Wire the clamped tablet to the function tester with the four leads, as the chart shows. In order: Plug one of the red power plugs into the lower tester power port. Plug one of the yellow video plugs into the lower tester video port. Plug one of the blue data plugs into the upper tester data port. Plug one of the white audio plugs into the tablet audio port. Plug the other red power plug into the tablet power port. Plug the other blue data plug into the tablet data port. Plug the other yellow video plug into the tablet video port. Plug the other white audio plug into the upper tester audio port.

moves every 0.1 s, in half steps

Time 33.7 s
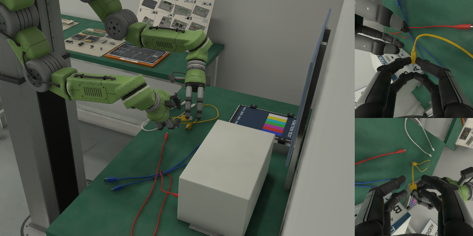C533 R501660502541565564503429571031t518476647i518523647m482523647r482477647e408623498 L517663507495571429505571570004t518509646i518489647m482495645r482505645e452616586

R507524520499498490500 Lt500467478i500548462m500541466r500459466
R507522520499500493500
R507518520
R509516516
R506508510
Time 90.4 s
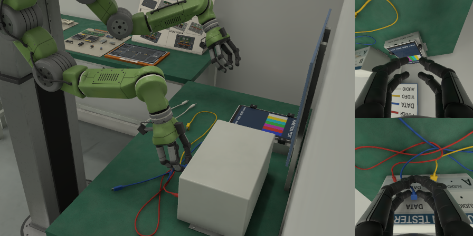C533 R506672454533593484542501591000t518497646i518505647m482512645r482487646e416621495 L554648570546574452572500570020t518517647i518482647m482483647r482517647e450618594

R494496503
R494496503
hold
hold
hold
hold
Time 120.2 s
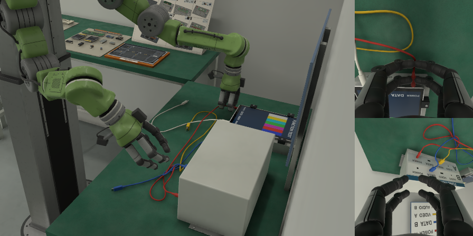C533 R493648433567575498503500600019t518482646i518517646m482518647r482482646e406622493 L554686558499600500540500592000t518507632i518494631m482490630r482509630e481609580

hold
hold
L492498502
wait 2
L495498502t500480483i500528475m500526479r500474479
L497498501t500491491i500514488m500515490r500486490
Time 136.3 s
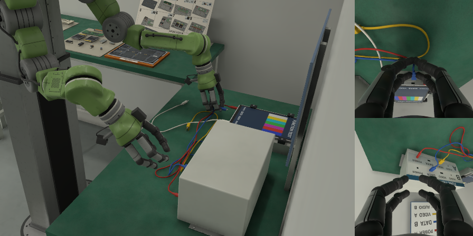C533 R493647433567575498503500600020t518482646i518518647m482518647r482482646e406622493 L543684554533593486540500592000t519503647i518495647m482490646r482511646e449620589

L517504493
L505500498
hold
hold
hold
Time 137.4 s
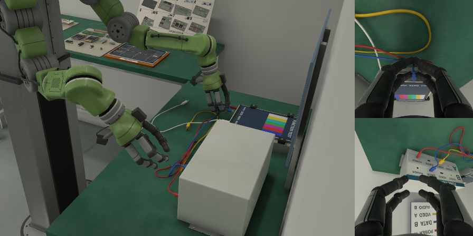C533 R493647433566575498503500600020t518482646i518518647m482518647r482482646e406622493 L547683552533593484543500590000t519503647i518495647m482490646r482511646e453619588

L508502498
L505502498
L506500497
L509496496
L511494497
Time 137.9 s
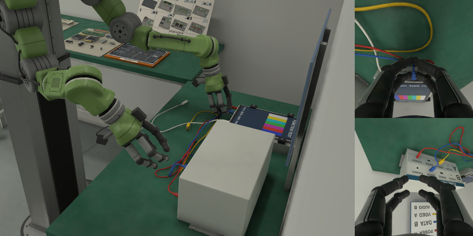C533 R493647433567575498503500600020t518482646i518518647m482518647r482482646e406622493 L548684551533593484543500590000t519503647i518495647m482490646r482511646e456619587

L514494496
L517496493
L517496493
L517494493
hold
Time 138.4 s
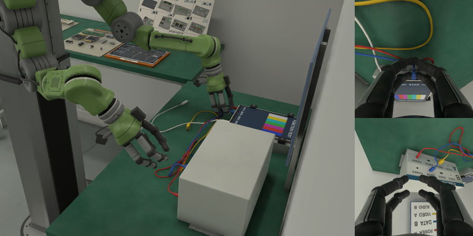C533 R493647433567575498503500600020t518482646i518518647m482518647r482482646e406622493 L550684550533593484543500590000t519503647i518495647m482490646r482511646e458619586

hold
hold
L503494499
L499494502
L499496502
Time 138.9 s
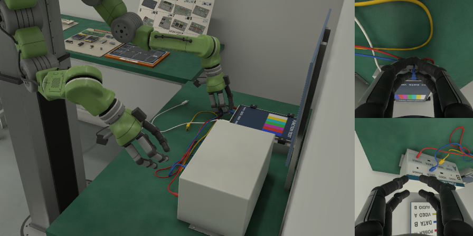C533 R493647433566575498503500600020t518482646i518518647m482518647r482482646e406622493 L550684550533593484543500590000t519503647i518495647m482490646r482511646e457619586

hold
hold
hold
hold
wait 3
L497498501
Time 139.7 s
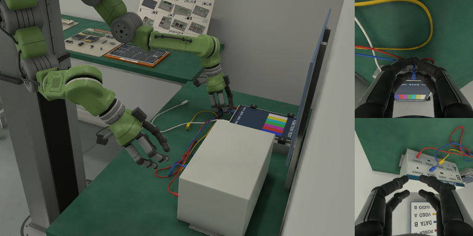C533 R493647433566575498503500600020t518482646i518518647m482518647r482482646e406622493 L550684550533593484543500590000t519503647i518495647m482490646r482511646e457619587

L494498503
hold
L494498503
hold
hold
hold
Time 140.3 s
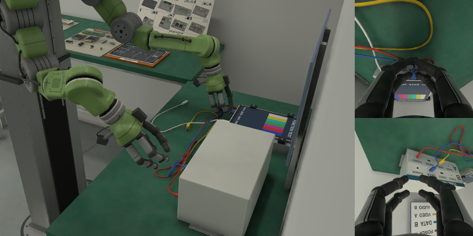C533 R493647433566575498503500600020t518482646i518518647m482518647r482482646e406622493 L549684550533593484543500590000t519503647i518495647m482490646r482511646e456619587

L496498503t499466473i500547457m500547461r500453462
L500498500t499482487i500529480m500530482r500469482
Lt500504498i500501496m500505497r500494497
Lt500512501i500489500m500495501r500505501
Lt500513501m500494501
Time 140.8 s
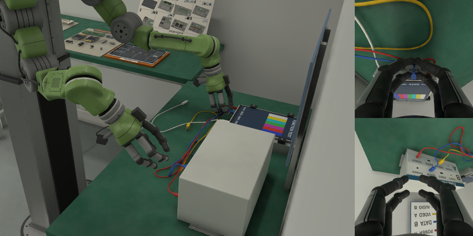C533 R493647433567575498503500600020t518482646i518518647m482518647r482482646e406622493 L550684550533593484543500590003t519510646i518491645m482487647r482514646e456619587

Lt500512501m500495500r500505500
Lt500508500r500502500
Li500497500m500499500
Lm500501500r500499500
R499498506500502500500 L496496503t500495499i500509497m500510497r500490497
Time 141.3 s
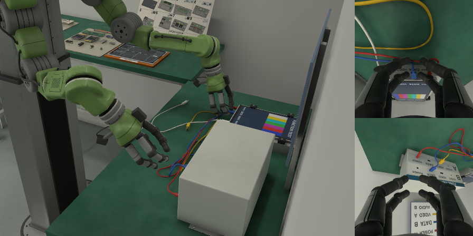C533 R493647433566575498504500600020t518482646i518518647m482518647r482482646e406622493 L550684550533593484543500590018t519519646i518485646m482483647r482516647e456619587

R505500528500514504500 L490476506t500485494i500522490m500522490r500478490
R511504551501530510500 L483450514t500476489i500533482m500532482r500468482
R514504578503544515500 L484428530497504496500t500502502i500491503m500493503r500507503
R518504596506554519500 L492418548495510493500t500509504i500483506m500488505r500513505
R521506604508560518500 L512426570491518486500m500488504r500513504
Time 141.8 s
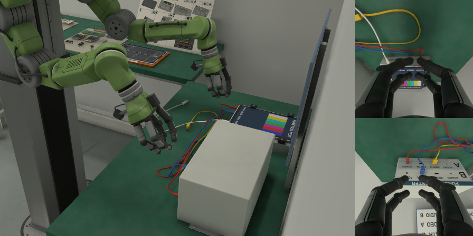C533 R497649451551583478540500592020t518482646i518518647m482518647r482482646e401622501 L547667558537591479548501588012t519515646i518488645m482487646r482513646e451617590

R523508604510564519500 L531440585490522481500
R527508601513564518500 L541446593488524480500t500501500
R527508601516562516500 L544446595485524481500
R525508600517562514500 L543448589485524481500
R523508601520564513500e580472512 L535454583487522482500
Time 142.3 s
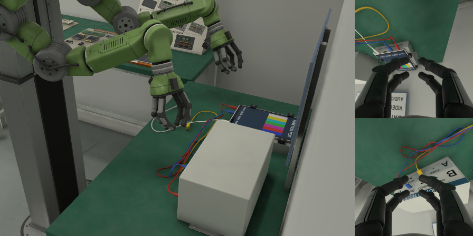C533 R503652479521592467585500553020t518482646i518518647m482518647r482482646e414616502 L559652582545579459567501574020t519518646i518482647m482482647r482518646e454616595

R521510600522564510500 L524462565490516485500
R521516600523562508500 L516472545493510492500
R519528599524562506500 L506486522497506496500
R518540596526562503500 L500494504
R519554595526562498500
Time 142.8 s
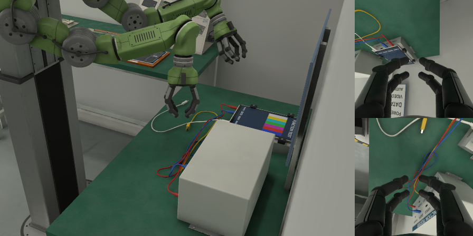C533 R509660507500598481600499496020t518482646i518518647m482518647r482482646e431608507 L563648590546574452572500569020t519518646i518482647m482482647r482518646e460614600

R520566593524562497500
R519570587523558494500
R515570581523552492500
R511556563518542492500
R506538544513530493500
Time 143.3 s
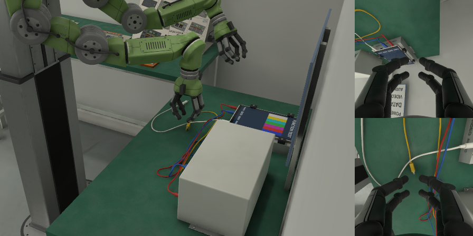C533 R513677529499600497587500450020t518482646i518518647m482518647r482482646e439607512 L563648590546575452572500569020t519518646i518482647m482482647r482518646e460614600

R502520522
R500506504504504497500
hold
hold
hold
hold
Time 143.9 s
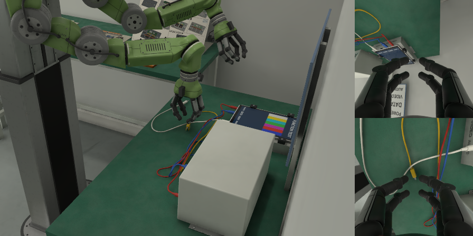C533 R514679531500600500585500447020t518482646i518518647m482518647r482482646e439608513 L562648590546575452572500569020t519518646i518482647m482482647r482518646e460614600

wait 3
R496498498 L496498498
L497498496
R496498498
hold
hold
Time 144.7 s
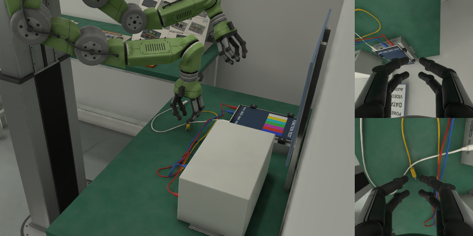C533 R513679530500600500585500447020t518482646i518518647m482518647r482482646e438608513 L563648590546575452572500569020t519518646i518482647m482482647r482518646e460614599

R498506495500484500500
R500514491500468500500
R502520488500458500500
R500522487501458498500
R499524490501470498500
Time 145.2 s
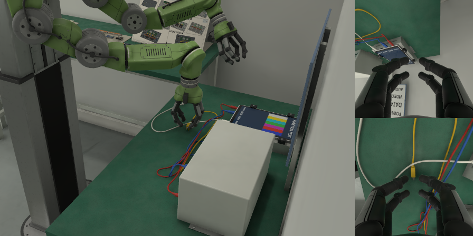C533 R514684528500600500597500476020t518482646i518518647m482518647r482482646e439610512 L563648590546575452572500569020t519518646i518482647m482482647r482518646e460614599

R498526495500482500500
R499526497
R496526498t500502500i500497500m500497500r500502500 L496498500
R496516498t500504500i500495500m500495500r500504500
Rt500504500i500495500
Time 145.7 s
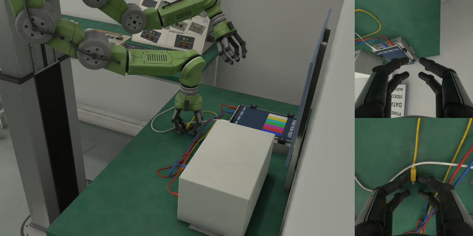C533 R514690527500600500598500481015t518485646i518515647m482515647r482484646e440611512 L562648590546575452572500569020t519518646i518482647m482482647r482518646e460614599

Rt500504500i500494500m500495500r500504500
Rt500504500i500494500m500495500r500504500
Rt500504500i500494500m500495500r500504500
R497500501t500499500i500499499m500495500r500504500 L498498499
Rt500499500i500500499m500495500r500504500
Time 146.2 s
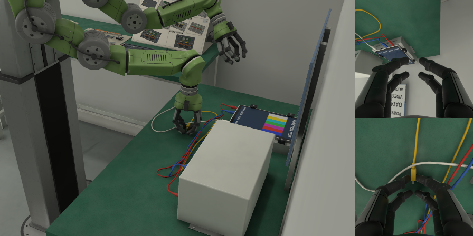C533 R514690527500600500598500481009t518487647i518511647m482508647r482490646e440611512 L562648590546575452572500569020t519518646i518482647m482482647r482518646e460614599

Rm500495500r500504500
Rr500504501
Rr500504500
Rt500506498i500491497m500491496r500508497
Rt500517492i500477488m500477486r500522487
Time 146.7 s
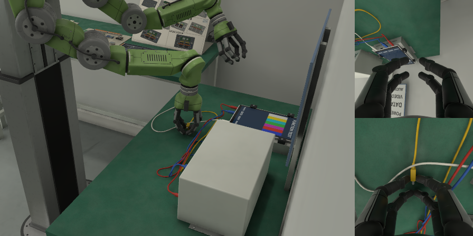C533 R514690528500600500598500481007t518488646i518511646m482505647r482493647e440611512 L562648590546575452572500569020t519518646i518482647m482482647r482518646e460614599

Rt500525486i500465478m500465475r500533476
Rt500526485i500464476m500463473r500535474
hold
Rr500534476
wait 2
R498488499 Lt500506500i500494500m500494500r500505500
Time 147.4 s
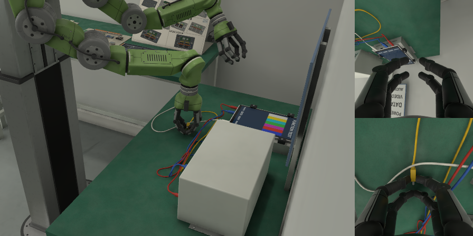C533 R514690528500600500598500481004t518489645i518509646m482504646r482495645e440611512 L562648590546575452572500569020t519518646i518482647m482482647r482518646e460614599

R498478499 L494498494499500502500
R498466499 L481500476496500507500i500495500
R497456496501496498500e492500498 L465504456495500513500i500498500
R496444486499482493500 L448508433493500521500
R495434475499466486500 L437510416490500527500
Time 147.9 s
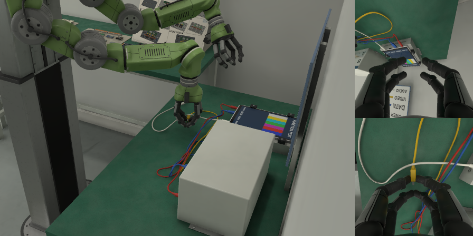C533 R514680526503600500599497487004t518489645i518509646m482504646r482495645e437611511 L556649581539577450571510570031t519524646i518477647m482476647r482523646e456614597

R497442464500452479500 L431510408488502530500
R497456455502442476500 L430512407489504533500
R499466452505440471500 L430514407489504533500
R498470449509442466500 L429514405487504532500
R497474446516448463500 L429514405487506532500
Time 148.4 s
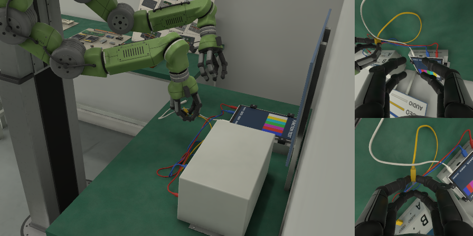C533 R515668515526596511589472536004t518489645i518509646m482504646r482495645e422616504 L536653555515579441565537566031t519524646i518477647m482476647r482523646e450613593

R497480446522452460500 L428514406487506532500
R499488447527458458500 L428514406486506531500
R498492449529464459500 L431512406486508531500
R500494459524472468500 L434514412487508529500
R499496472519480478500 L439514419486508526500
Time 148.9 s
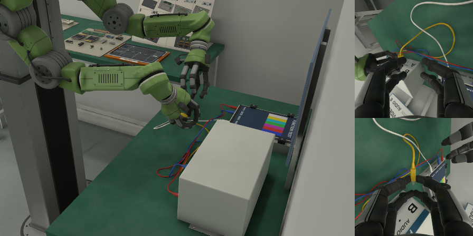C533 R515664502548575546555434552004t518489645i518509646m482504646r482495645e413621498 L517657529489573433555561557031t519524646i518477647m482476647r482523646e449612591

R499498486510490490500 L451510435489506521500
R499498497 L466506454490504515500
L478502477493504508500
R496498503498500499500
hold
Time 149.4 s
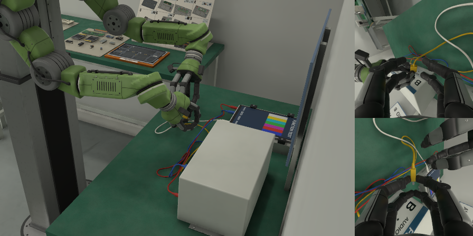C533 R515663501549571551549429551004t518489645i518509646m482504646r482495645e413621497 L508658519478566429549571551031t519524646i518477647m482476647r482523646e449613589

hold
hold
hold
hold
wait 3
R499500502 L499500502
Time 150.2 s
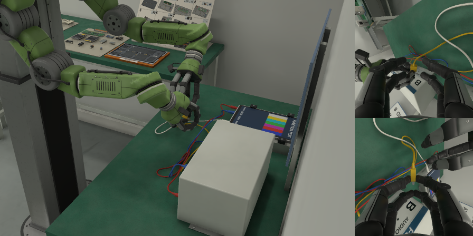C533 R515663501549571551549429551004t518489645i518509646m482504646r482495645e413621497 L508658519478566428549571551031t519524646i518477647m482476647r482523646e449613589

hold
R499498502
L499498502
hold
hold
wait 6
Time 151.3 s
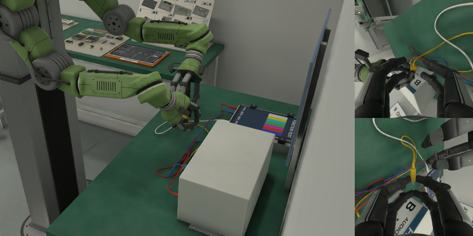C533 R516663501549571551549429551004t518489645i518509646m482504646r482495645e413621497 L509658519478566428549571551031t519524646i518477647m482476647r482523646e450613589

L492512482503498495500
Rt500530481i500458468m500458465r500540467 L487526466506498489500
Rt500532480i500456466m500457463r500542465 L487530466505500491500
Rt500532479i500456465m500456462 L490524472
L494514485
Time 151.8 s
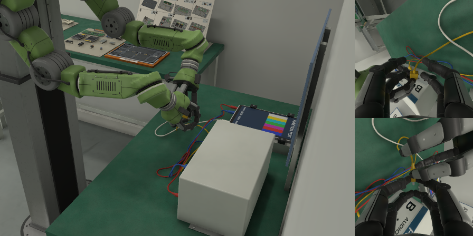C533 R516663501549571551549429551003t518490645i518509645m482504646r482495645e413621497 L506665511482570431553567553031t519524646i518477647m482476647r482523646e449615588

L497504496
hold
Lt500498500i500503500m500503500r500498500
Lt500496500i500505500m500505500r500495500
Lt500496500i500505500
Lt500496500i500505500m500505500r500495500
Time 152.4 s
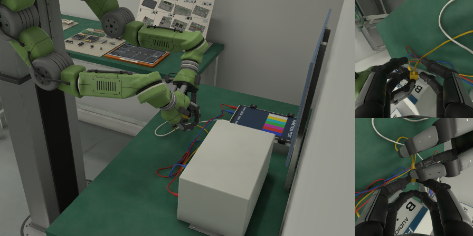C533 R516663501549571551549429551003t518490645i518509645m482504646r482495645e413621497 L507665511482570430553567553024t519520646i518480647m482480647r482520646e448615588

Lt500496500i500505500m500505500r500495500
Lt500496500i500505500m500505500r500495500
Lt500496500i500505500m500505500r500499500
Lt500496500i500506500m500500499r500501500
Lt500496501i500506500
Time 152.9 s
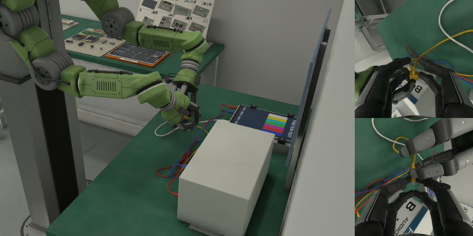C533 R516663501549571551549429551003t518490645i518509645m482504646r482495645e413621497 L507665511482570430553567553012t519515646i518487647m482484647r482518647e448615588

Lt500495500i500506499m500500499
Lt500495500i500506500
Lt500494500i500505500m500499501
Lt500494500i500505500m500499500
Lt500493499i500506499
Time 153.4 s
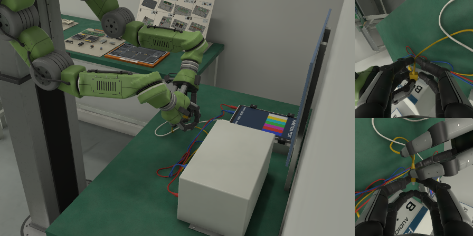C533 R516663501549571551549429551003t518490645i518509645m482504646r482495645e413621497 L507665511482570430553567553001t519510648i518493647m482482647r482518647e448615588

Lt500492499i500507499
Lt500489495i500513494m500511496r500488496
Lt500475486i500532480m500531486r500469485
Lt500464475i500546462m500545471r500455470
R497500501t500524486i500464476m500464474r500534476 Lt500461472i500548458m500546467r500453466
Rt500509496i500486494m500486493r500513494
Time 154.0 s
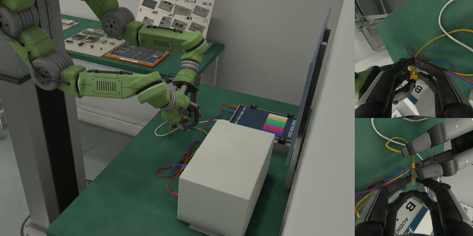C533 R516663501549571551549429551004t518490645i518509646m482504646r482495645e413621497 L506665511482570431553567553000t520506647i518498646m482486645r482515646e448615588

Rt500499500i500500501m500500501r500500501 Lt498465474i500544461
Rt500499500i500501500m500501500r500499500
Rt500498499i500501499m500501499r500499499
Rt500498500i500501499m500501499r500499499
Rt500494500i500505499m500506499r500494499
Rt500494501i500506500m500511500r500491500
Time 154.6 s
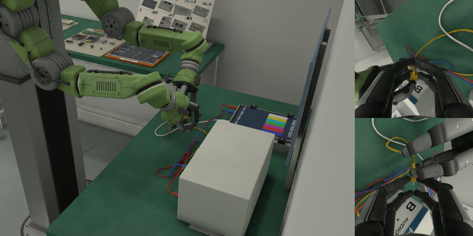C533 R515663501549571551549429551012t518485645i518513646m482507646r482491646e413621497 L506665511482570430553567553000t520506647i518497646m482486645r482515646e448615588

Rt500496501i500507501r500492501
Rt500500501i500503501r500494501
hold
Rm500502500
hold
Rt500499500
hold
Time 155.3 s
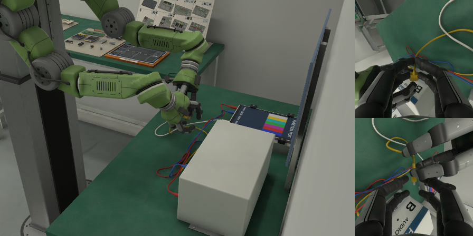C533 R515663501549571551549429551020t518482647i518518646m482518646r482482646e413621497 L507665511482570430553567553000t520506647i518497646m482486645r482515646e448615588

R496494498
R484478487
R470460468498500499500
R462454441487496502500
R459458416473492504500 L500500504502498496500
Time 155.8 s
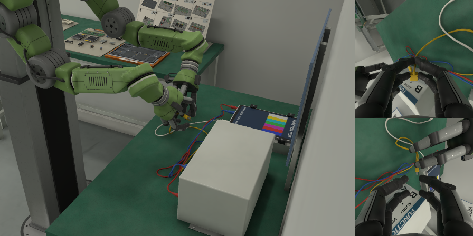C533 R509655491548574547548433557021t518482647i518518646m482518646r482482646e411620497 L507665511482570431553566553000t520506647i518497646m482486645r482515646e448615588

R462470402461488501500 L512508525510492490500
R468480396451484498500 L527518547522484480500
R469484393447482494500 L544528569533478472500
R469486393447480489500 L554534586540474467500
R469486394448476483500 L559538593546472466500
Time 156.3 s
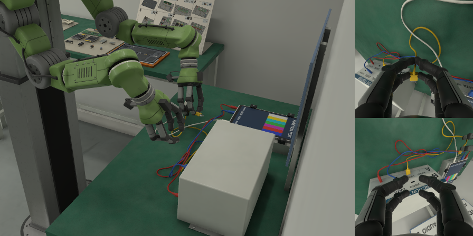C533 R500651461549586517533464587021t518482647i518518646m482518646r482482646e411619494 L518673529511587451553537577000t520506647i518497646m482486645r482515646e442616591

R467486393448474479500 L561538592547472468500
R469490394452474476500 L560534582541476474500
R469490401455472473500 L555530566536480481500
R477492421465476476500 L547526539525486487500
R483494443475484484500 L543518512514492491500
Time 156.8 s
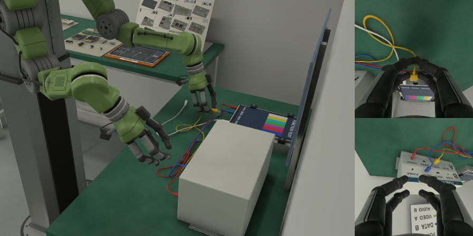C533 R494648437564577500507494600021t518482647i518518646m482518646r482482646e407622493 L533681546532593482542503591000t520506647i518497646m482486645r482515646e443618591

R490496472487492491500 L539514496
R495498493495498497500 L533512489
L517506493
hold
L499498502
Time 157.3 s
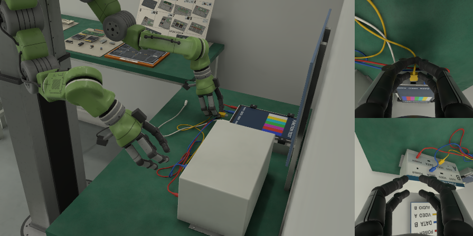C533 R493648433567575498503500600021t518482647i518518646m482518646r482482646e406623493 L540684545533593485541500591000t520506647i518497646m482486645r482515646e450618588

hold
hold
hold
hold
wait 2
R498498504
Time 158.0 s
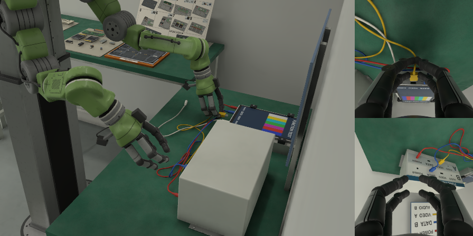C533 R493648433567575498503500600021t518482647i518518646m482518646r482482646e406623493 L540684545534593485541500591000t520506647i518497646m482486645r482515646e450618588

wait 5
R499498502
hold
hold
L506496497502500501500
L513494493
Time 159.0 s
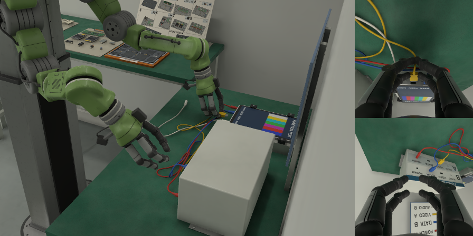C533 R493647433567575498503500600021t518482647i518518646m482518646r482482646e406623493 L541684544533593485541500591000t520506647i518497646m482486645r482515646e451618587

L513496493
L509500496
L508504498
L507504499
L507498499
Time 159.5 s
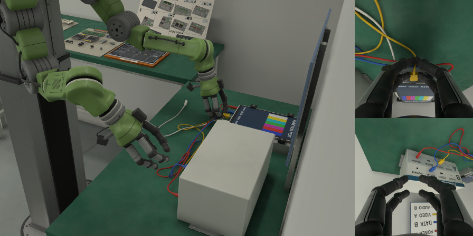C533 R493648433567575498503500600021t518482647i518518646m482518646r482482646e406623493 L544684543533593486541500591000t520506647i518497646m482486645r482515646e454617586

L506496497
L509496496
L509496496
R500500500 L512496495
L515496494
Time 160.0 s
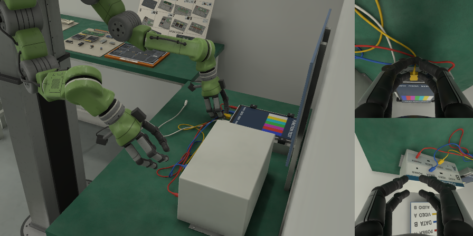C533 R493647433567575498503500600021t518482647i518518646m482518646r482482646e406623493 L545684543533593486541500591000t520506647i518497646m482486645r482515646e456617585

L517496493
L518496492
Lm500545468
hold
hold
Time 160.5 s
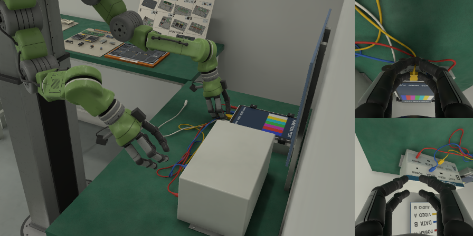C533 R493647433567575498503500600021t518482647i518518646m482518646r482482646e406623493 L546684542533593486541500591000t520506647i518497646m482486645r482515646e457617584

hold
L503494499
L497494501
L497496501
hold
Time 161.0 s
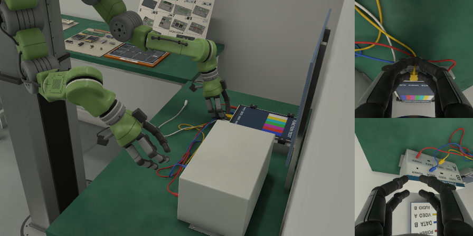C533 R493648433566575498503500600021t518482647i518518646m482518646r482482646e406623492 L546684542533593486541500591000t520506647i518497646m482486645r482515646e456617585

hold
hold
hold
hold
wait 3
L497494501
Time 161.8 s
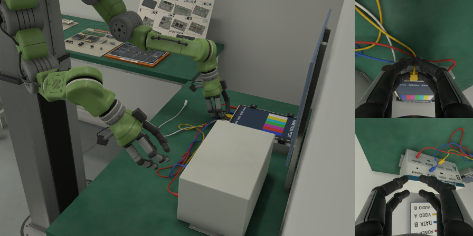C533 R493648433567575498503500600021t518482647i518518646m482518646r482482646e406623493 L546684542533593486541500591000t520506647i518497646m482486645r482515646e456617585

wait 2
L499496502
hold
L495496502
L492496502
hold
